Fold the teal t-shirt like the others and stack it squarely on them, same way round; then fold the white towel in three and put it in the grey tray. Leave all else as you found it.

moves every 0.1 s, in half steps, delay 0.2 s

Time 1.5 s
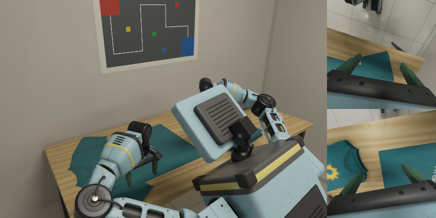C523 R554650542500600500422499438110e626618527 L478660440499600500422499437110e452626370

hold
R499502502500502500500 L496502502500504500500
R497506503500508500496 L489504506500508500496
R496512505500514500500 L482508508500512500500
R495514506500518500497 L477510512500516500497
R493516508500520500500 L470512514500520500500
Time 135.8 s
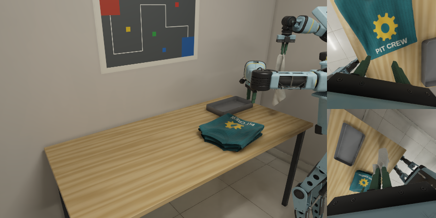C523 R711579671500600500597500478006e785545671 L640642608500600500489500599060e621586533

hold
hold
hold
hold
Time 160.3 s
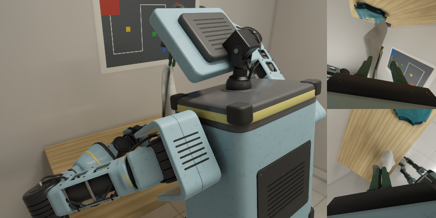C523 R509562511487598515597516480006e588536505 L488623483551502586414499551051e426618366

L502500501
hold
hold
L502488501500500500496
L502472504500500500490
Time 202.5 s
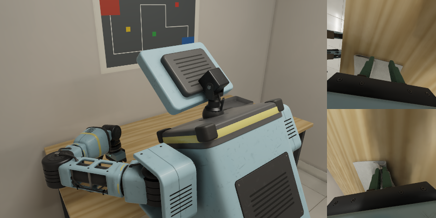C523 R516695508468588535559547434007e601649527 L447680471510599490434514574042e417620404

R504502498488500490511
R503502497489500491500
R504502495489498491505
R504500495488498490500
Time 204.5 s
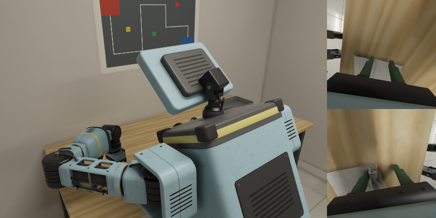C523 R521696503500600501567500426068e594647528 L447680471510599490434514574042e417620404

R502488501
R502480501
R502474501
R502466501
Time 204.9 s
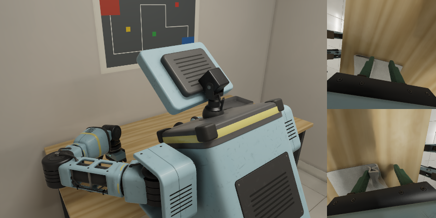C523 R521694503500600501567500426068e594645528 L447680471510599490434514574042e417620404

R502464501
R502478501
R500494500
hold
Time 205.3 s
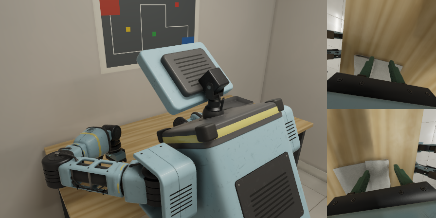C523 R522687503500600501567500426068e593643529 L447680471510599490434514574042e417620404

hold
R491502511498500499497 L499504507
R480506523498500499492 L498510514502500501500
R471508533497500500500 L496514523
R465510541497502500495 L497516529502500504500
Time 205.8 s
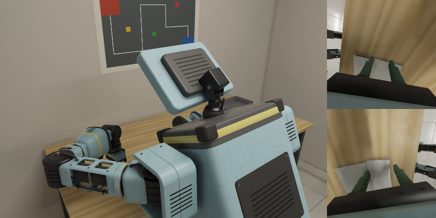C523 R519688506501600500567499426060e592642529 L447682473509599490434513574042e418620405

R462510544498502499500 L497518531e509500523
R461510546498500499495 L495520530503500503497
R459510544498500499500 L495518530
R459508544498500499495 L497518531503500503500
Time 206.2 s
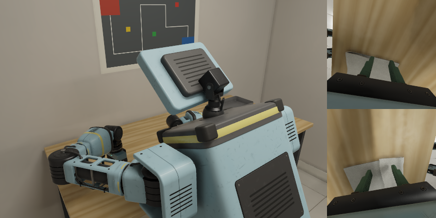C523 R511690515502600498567497426050e586642529 L446685479507599491434511574041e420621410

R461510546498500499500 L497518531
R461510546498500499496 L498518530503500503500
R461510546498500499500 L495518530
R464510542498500499497 L495518530503500503500
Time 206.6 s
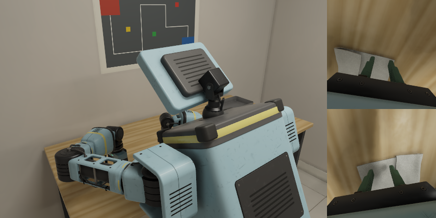C523 R503692525504600496567494426041e578641527 L445689486506600493433509574039e422624416

R470508535 L498514524
R475504526500500500500 L498510517502500501500
R488502514
L500502503
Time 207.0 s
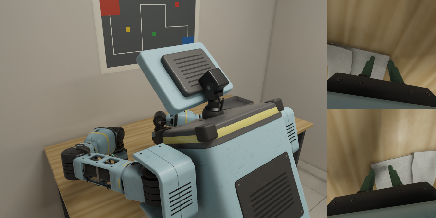C523 R496694533505600494567493426038e569639525 L445692492505600494433507574039e425625420

hold
R500500500 L500500500
hold
R499504502 L499504502
R499510502 L499508502
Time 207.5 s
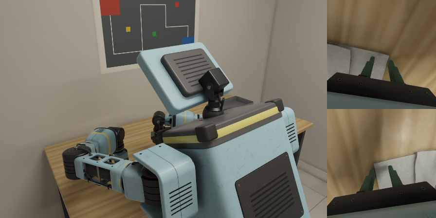C523 R495694533505600495567493426038e569639525 L445693492505600495433507574039e425626420

R499512502 L499512504
R499512502 L499514504
R499512502500502500500 L499512504
R499510502 L499510502
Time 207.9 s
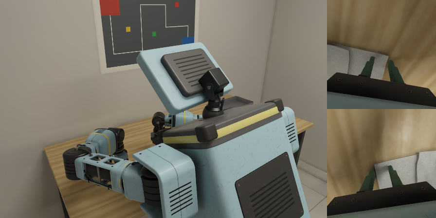C523 R495696534505600495567493426038e569640524 L444695493505600495433507574039e426627421

hold
R500502500 L500502500
hold
hold
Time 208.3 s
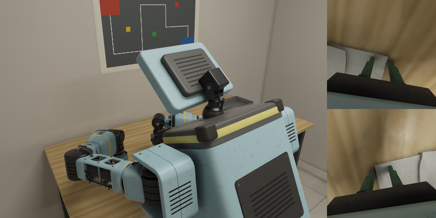C523 R495698534505600495566493425038e568641524 L444696493505600495433507574039e426628421

hold
R500502500 L500502500
R500504500 L500504500
R500506500 L500506500
R500506500 L500506500
R501506498 L501506498
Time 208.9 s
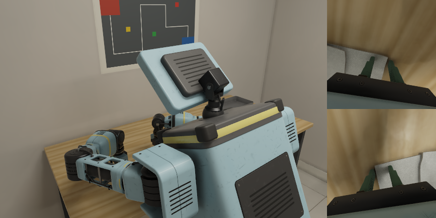C523 R495699534505600495566493425038e568641524 L444697493505600495433507574039e426628421

R501506498 L501506498
L500506500
R500504500
R500506500
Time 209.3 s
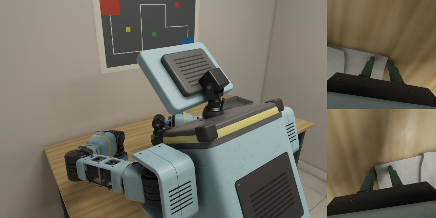C523 R495699534505600495566493425038e568641524 L444698493504600495433507574039e426628421

R500506500500500500495 L501506498500500500495
R501506498
R503504497500500500490 L503506497500500500491
R504506498500500500496 L504506495
R504506498500500500497 L503504497500500500495
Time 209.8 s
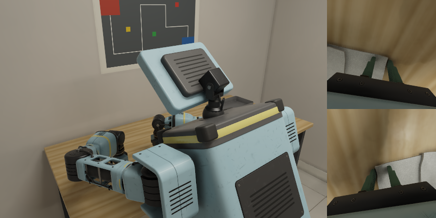C523 R495699533505600495566493425027e569641524 L445698493504600495433506574030e426628421

L504504495
R503506497500500500497 L503506497500500500497
R504506495 L503506497
R504504495500500500496 L503504497500500500495
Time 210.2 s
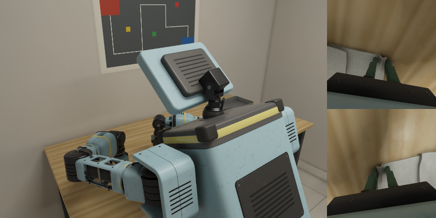C523 R496699533505600494566493425021e569642524 L445698492504600495433507574022e426628420

R505506497 L504504495
R504506498500500500496 L501506496500500500497
R505506497 L501506496
R504506498501500498496 L501506496500500500496
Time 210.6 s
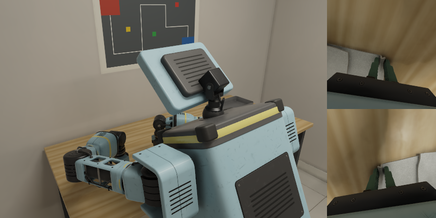C523 R497699532504600494566493425013e570642524 L446698491505600495434507574013e425628420

R505504497 L502504494
R503506497500500500495 L501506496500500500495
R504506498500500500495 L503506497499500502495
R505506497 L503504497
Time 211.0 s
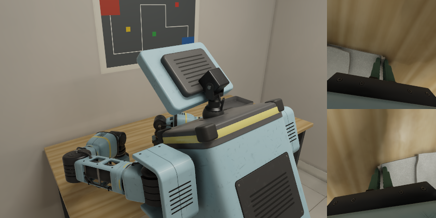C523 R497699531505600495566493425005e571642524 L447698490505600495434507575004e425629419

L501506496500500500500
R501504498 L500506497
L500506497500500500490
R500506500
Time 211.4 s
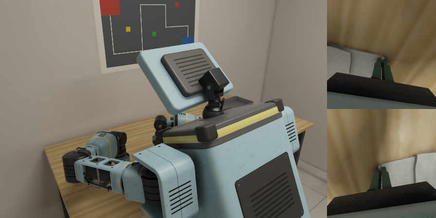C523 R498699531505600495566493425005e572642525 L447698490504600495434506574004e425629419

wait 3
R503502500 L498502499
R503500500 L500500497
R503496500 L500496497498500499500
R504492498 L500492497
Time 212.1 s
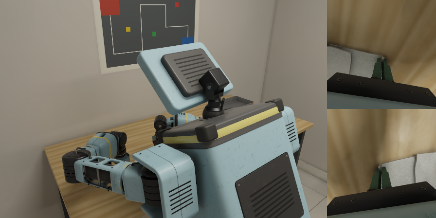C523 R498699531505600495566493425005e572642525 L447697490504600495433507574004e425628419

R504490498500500503500 L501490496502500501500
R505488497502500504500 L504488495502500504500
R507486495503500503500 L504486495502500504500
R505484494503500503500 L505484494503500503500
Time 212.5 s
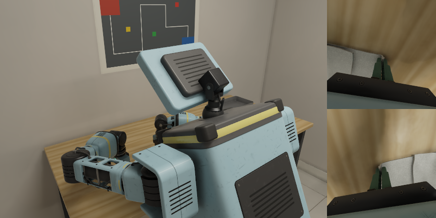C523 R499697530503600496566495425004e574642526 L447695489504600496433506574004e424627418

R507484492503500503500 L507484492505500504500
R508484491503500503500 L508484491
R508482491503500503500 L508484491503502503500
R509484489505500504500 L508482491505500504500
